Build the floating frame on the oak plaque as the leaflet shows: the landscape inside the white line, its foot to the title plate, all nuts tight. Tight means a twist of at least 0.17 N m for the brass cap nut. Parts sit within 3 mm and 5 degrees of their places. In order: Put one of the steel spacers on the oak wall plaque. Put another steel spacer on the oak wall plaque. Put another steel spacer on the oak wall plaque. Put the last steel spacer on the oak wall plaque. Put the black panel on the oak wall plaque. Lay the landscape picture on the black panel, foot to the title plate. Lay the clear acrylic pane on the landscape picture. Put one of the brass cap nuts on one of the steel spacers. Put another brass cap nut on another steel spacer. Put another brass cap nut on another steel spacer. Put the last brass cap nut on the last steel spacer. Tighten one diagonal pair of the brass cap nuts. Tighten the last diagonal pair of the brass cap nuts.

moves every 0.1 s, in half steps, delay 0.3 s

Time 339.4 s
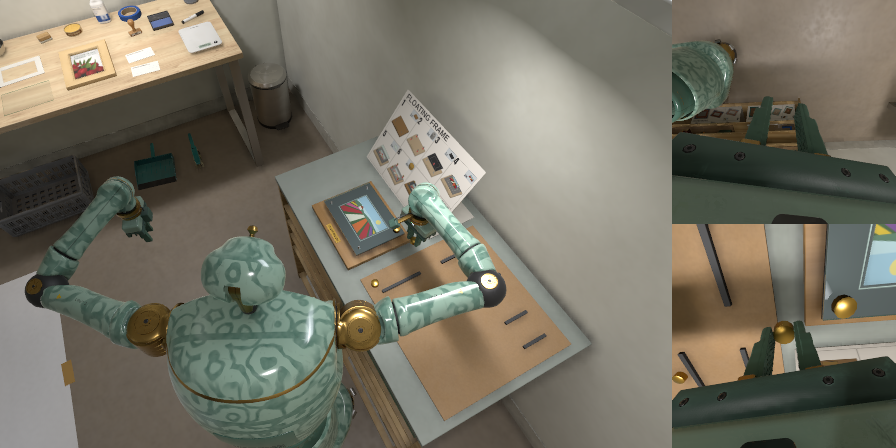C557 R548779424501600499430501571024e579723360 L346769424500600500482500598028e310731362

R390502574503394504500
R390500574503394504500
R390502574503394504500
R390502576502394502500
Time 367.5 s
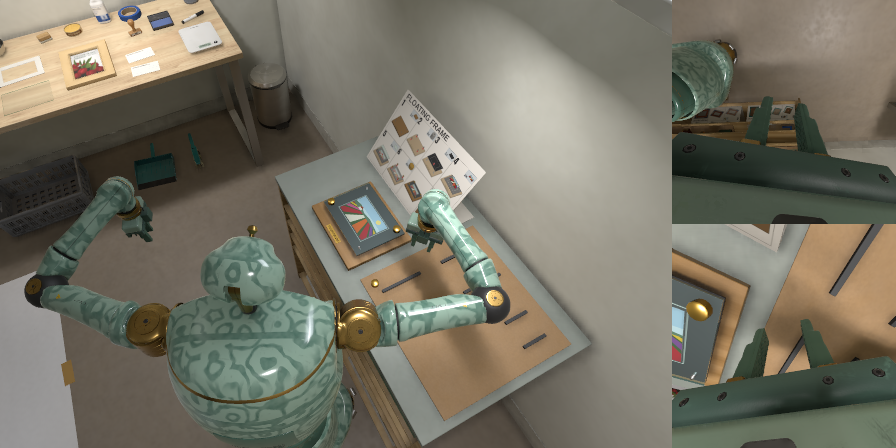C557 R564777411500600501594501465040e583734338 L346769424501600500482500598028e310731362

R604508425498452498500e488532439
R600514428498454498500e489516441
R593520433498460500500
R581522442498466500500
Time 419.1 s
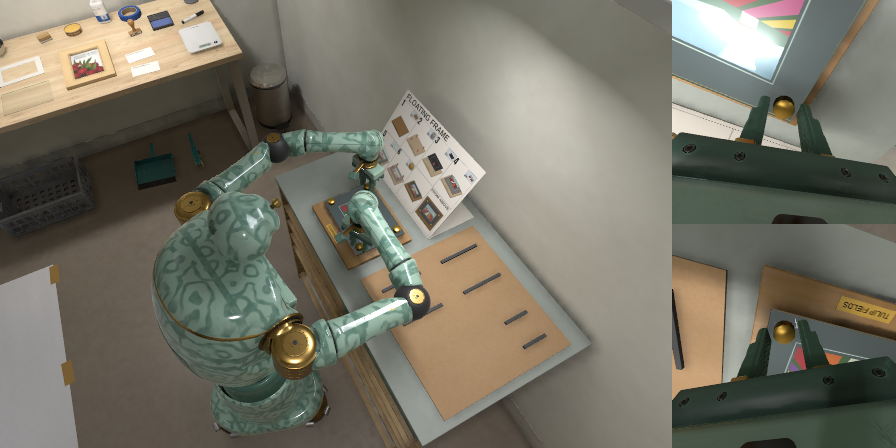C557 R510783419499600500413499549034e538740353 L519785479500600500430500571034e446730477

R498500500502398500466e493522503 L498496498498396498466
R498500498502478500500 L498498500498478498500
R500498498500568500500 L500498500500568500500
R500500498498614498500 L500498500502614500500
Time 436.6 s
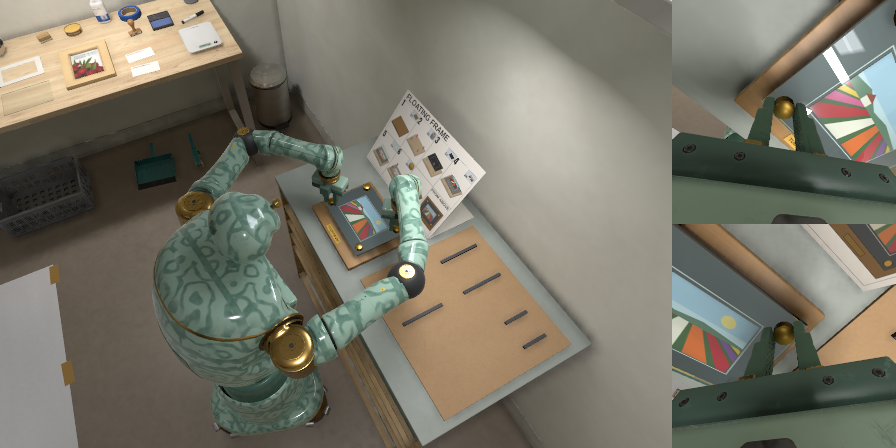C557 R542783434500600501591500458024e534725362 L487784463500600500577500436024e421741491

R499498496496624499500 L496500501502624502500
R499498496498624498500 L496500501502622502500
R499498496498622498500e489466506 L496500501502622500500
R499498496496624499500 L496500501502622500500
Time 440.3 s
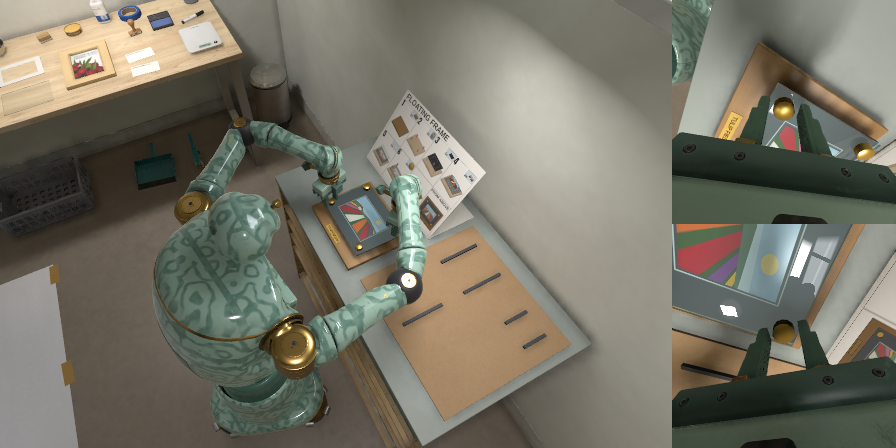C557 R542783434500600500529500596034e534738362 L487784463500600500553500585034e420724492

R498500500502378500500 L498498498500378500500
R498498500502378500500 L500498498498378498500
R498498498502378500500 L500498500498378498500
R498498498502376500500 L500498500498378500500
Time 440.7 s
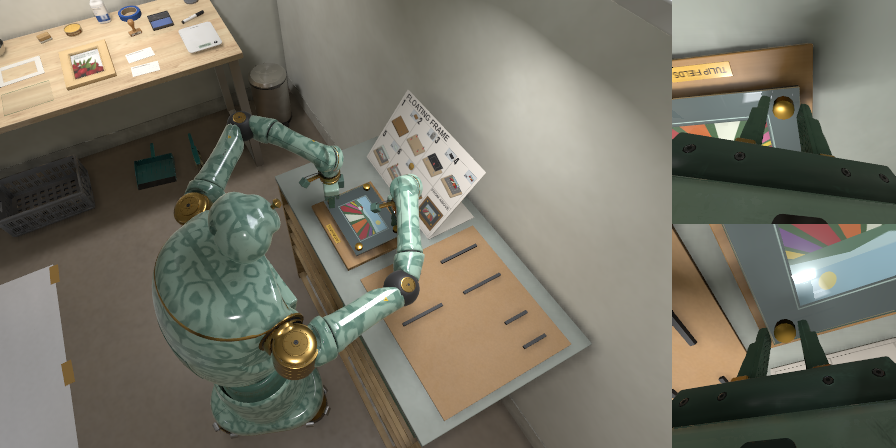C557 R542783434500600500444500583034e532744363 L487784463500600501466499594034e421717490

R500500500502378500500 L500498498500378500500
R500500500502394500466 L500498498500394500466
R500500498500476500500 L498498498500476500500
R500498498500566500500 L498498500500568500500
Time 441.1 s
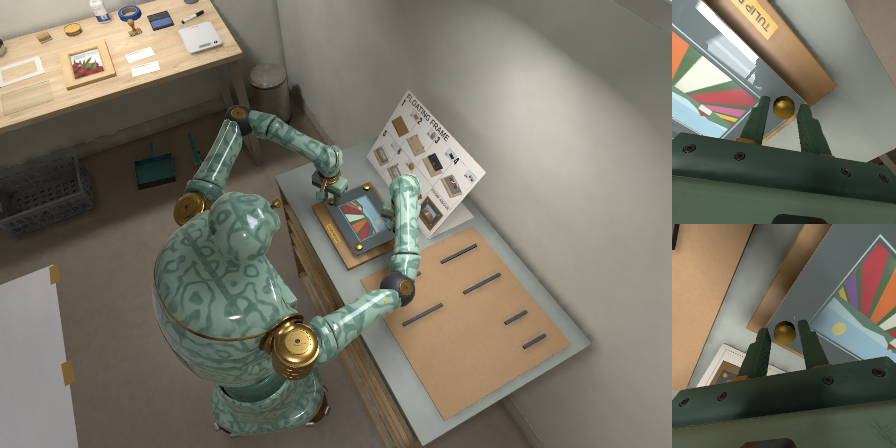C557 R542782434500600500400500508034e530748365 L487784463500600500406500533034e421710488

R500498498498614500500 L498498500500614500500
R500498498498626500500 L498498500502624500500
R500498498498626498500 L498498500502624500500
R502498498496626499500 L498498500502624500500
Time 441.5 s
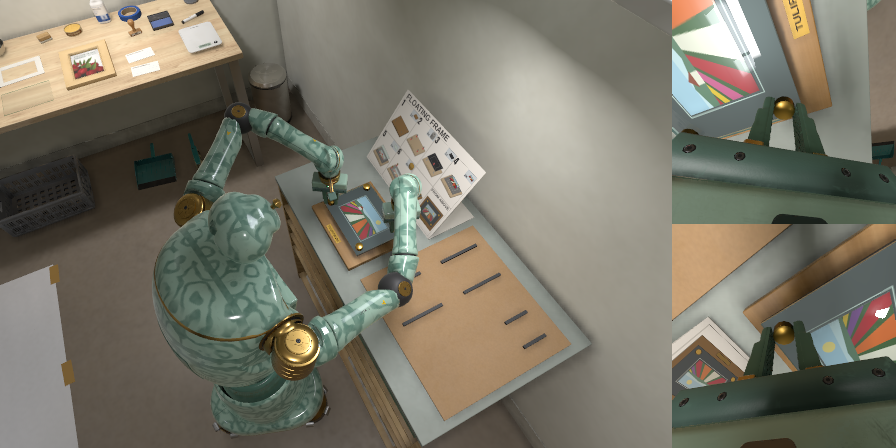C557 R542783434500600501400500508024e531747364 L487784463500600500406500534023e421712489

R502498498496626501500 L498498500502622500500
R502498498498626498500 L498498500502622500500
R502498498498624498500 L498498500502622502500
R502500498496624499500 L498498500502622502500
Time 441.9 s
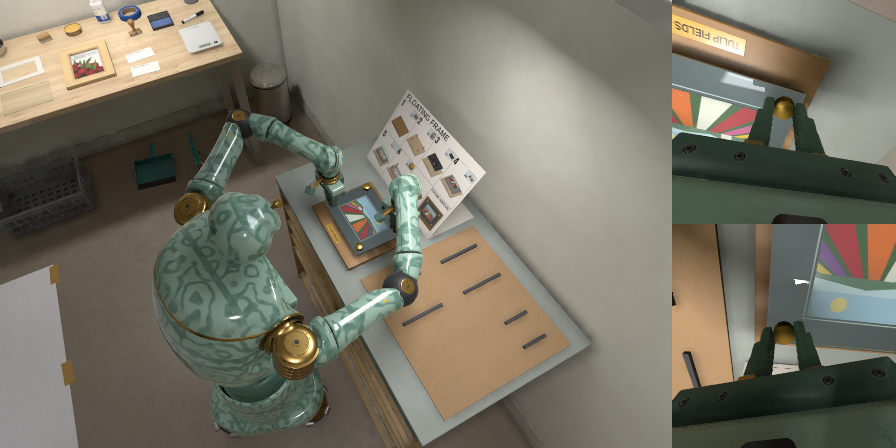C557 R542783434499600500445499584024e533741363 L487784463500600500469500595023e420720491

R501498496496624499500 L498498500502622500500
R501498496496626499500 L498498500502624500500
R501498496496626501500 L498498500504624499500
R501498496496626501500 L498498500504622499500
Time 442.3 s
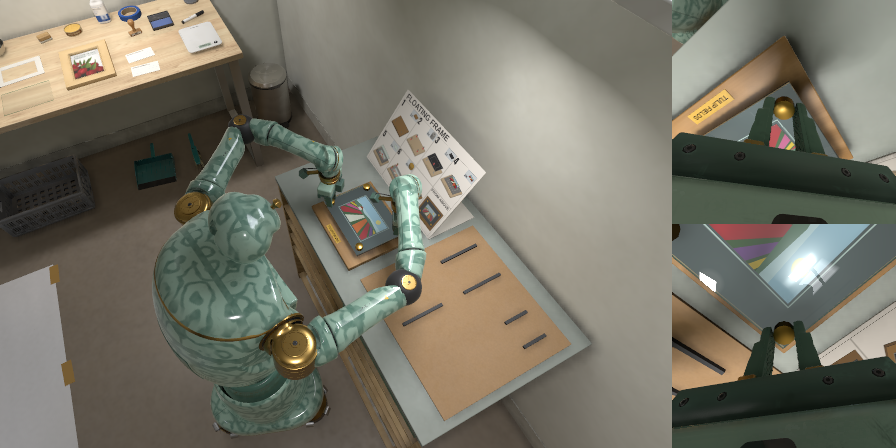C557 R542783434500600501531499595024e534736362 L487784463500600499555501584023e420727492

R501498496496626501500 L498498500502622500500
R501498496496626501500 L498498500502622500500
R501498496496624501500 L496498501502622500500
R499498496496624501500 L496498501502624500500
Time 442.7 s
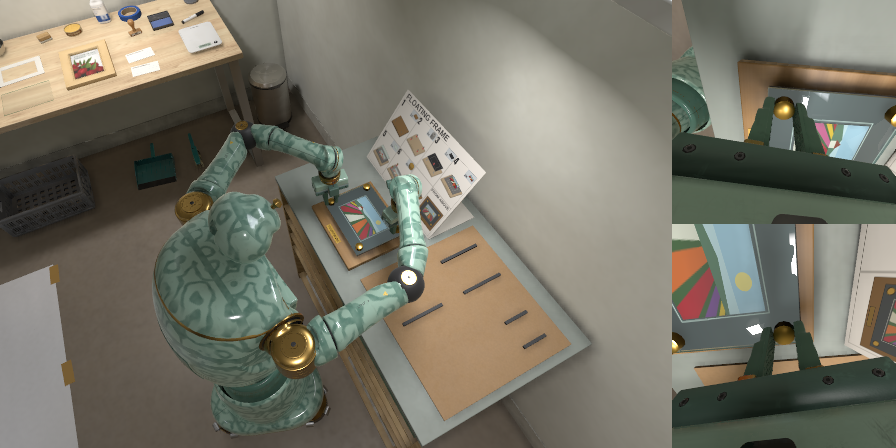C557 R542783434500600501594500535024e534731361 L487784463499600500600501509023e421733492

R499498496496624501500 L496498501502622500500
R499498496498626498500 L496498501502622500500
R499498496498626498500 L496498501502622500500e502542491
R499500496498626498500 L496498501502624500500
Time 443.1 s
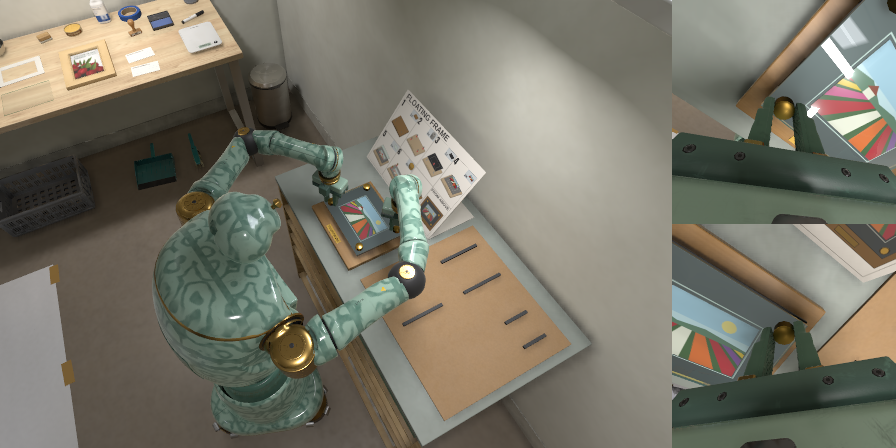C557 R542783434500600501586501449024e534725362 L487784463500600500569500428023e421740491

R501500496496624501500 L496498501502622500500
R501500496496626501500 L496500501502624502500
R501500496496626499500e487466509 L496500501502624502500
R501498496496618499500 L496500501502614500500
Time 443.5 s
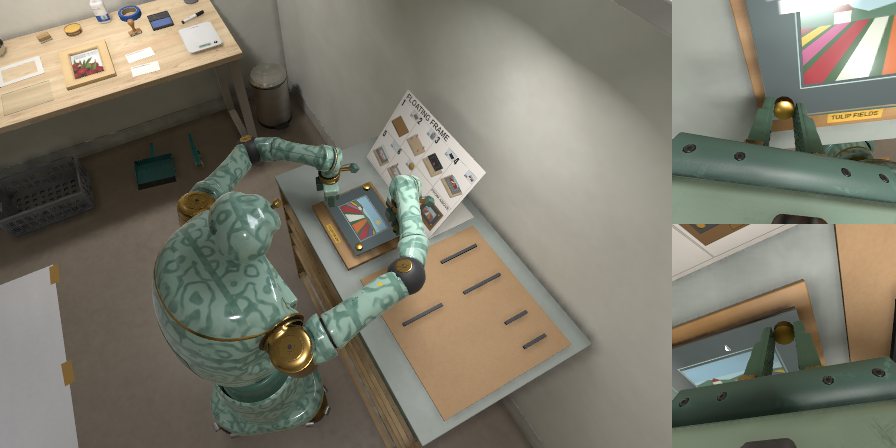C557 R542783434500600501524501403024e533721362 L487784463500600500498500400023e422746490

R501498496498574498500 L496500501500572500500
R502498498498530498500 L496500501502528500500
hold
hold
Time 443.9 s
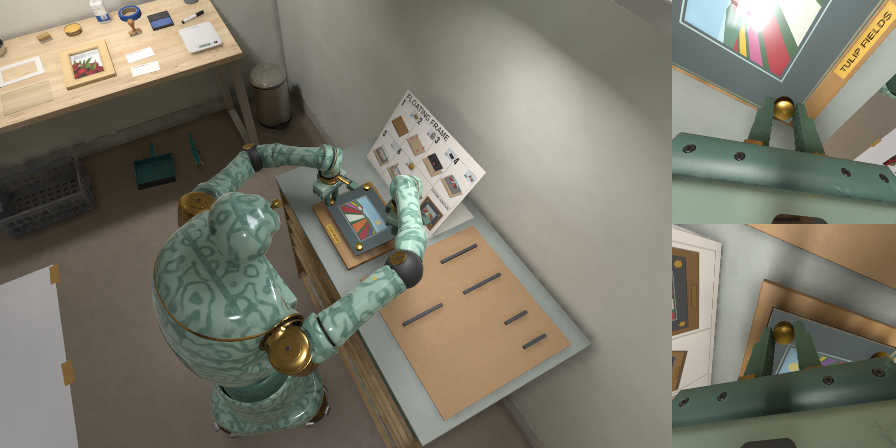C557 R542783434499600501435500424024e531714363 L487784463500600500418500443023e423754487

L498498500500500500500
hold
hold
hold
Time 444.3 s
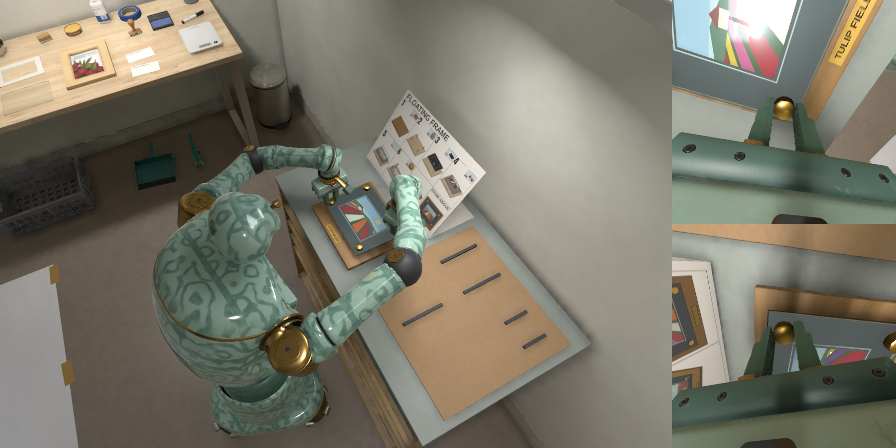C557 R542783434500600501431500428024e530714364 L487784463501600500414501448023e423754487

L498498500500500500500
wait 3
R502498498500492500515 L498498500500490502514
R502498498500450500510 L498498500500448502510
R500500498500406500500 L498500498500402502500
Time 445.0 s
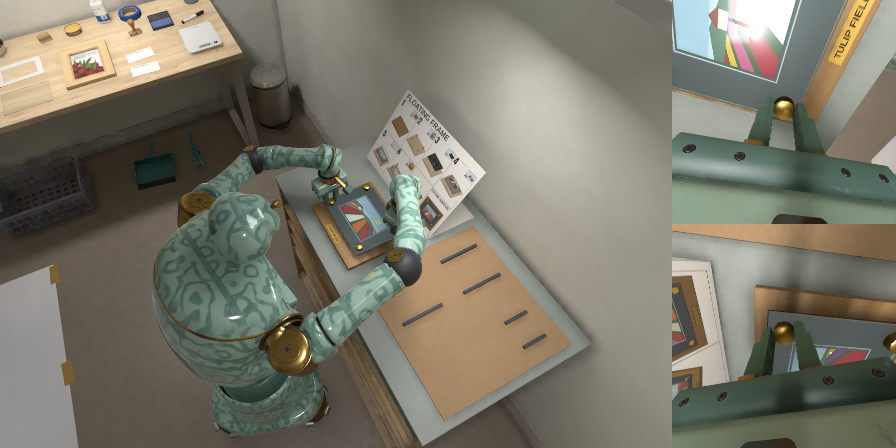C557 R542783434500600501431500428024e530714364 L487784463501600499414501449023e423755487

R498500498502382500500 L498498498500380500500
R498498498502378500500 L498498500500378500500
R498498498502378500500 L500498500500378498500e494468509
R500500500502378500500 L500498498498378498500
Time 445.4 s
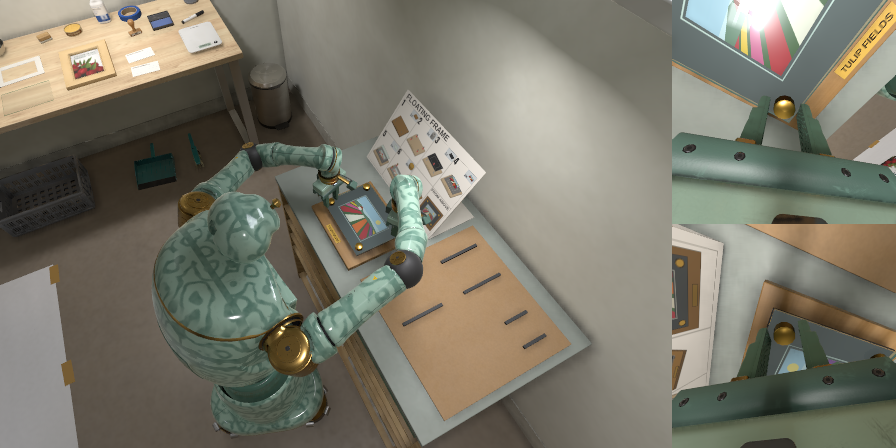C557 R542783434500600500470500405034e532718362 L487784463500600500447500415033e422748489

R500500500502378500500e504524499 L500498498498378500500
R500498498502378500500 L500498500498378500500
R498498498502378500500 L500498498500378500500
R498500498500376500500 L498498498500376500500
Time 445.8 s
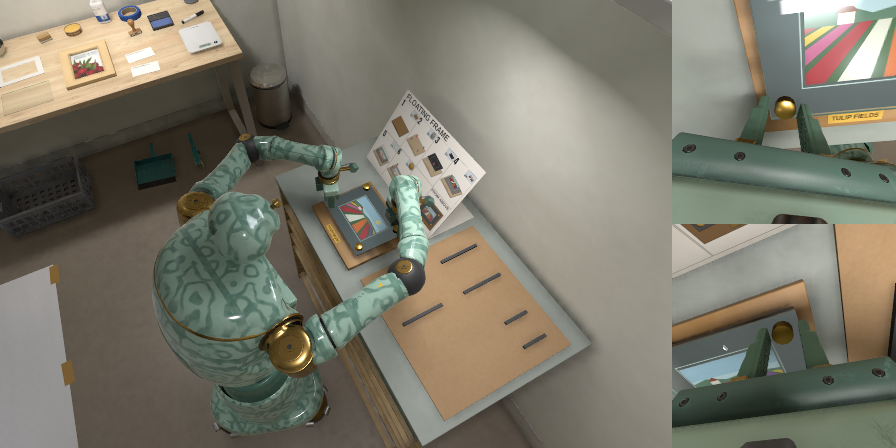C557 R542783434500600501556500417034e534724362 L487784463500600500533500406033e421741491

R500500500500378500500 L500498500500378500500
R498500500502378500500 L500498500498378498500
R498500500502378500500 L500498498498378498500
R500498498502376500500 L498498498500378500500
